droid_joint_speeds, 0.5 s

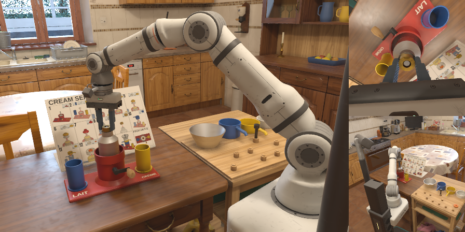R joints -27 40 71 1 69 -103, 633 296 217, -1 1 -100, 77 63 0, 32. Torso joints 486. Base. Camera -256 676 582, 75 -57 -33, -61 -79 -3

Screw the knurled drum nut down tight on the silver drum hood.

[0.00, 0.01, -0.01, 0.01, 0.00, 1.97, 1.00, 0.000, 0.000, 0.000, 0.000]
